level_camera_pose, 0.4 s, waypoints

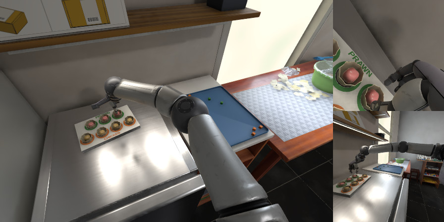R -236 499 516, 0 100 0, -52 0 86, 20, tips 13 17 105, 13 62 105, 5 37 59, -9 34 52. Base. Camera 562, 0 71 71, 100 0 0
R441625379500600500448500586020t500500500i500500500m500500500r500500500 B500500500

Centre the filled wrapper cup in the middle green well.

R429623372500600500451500587051t500479500i500521500m500499503r500500503
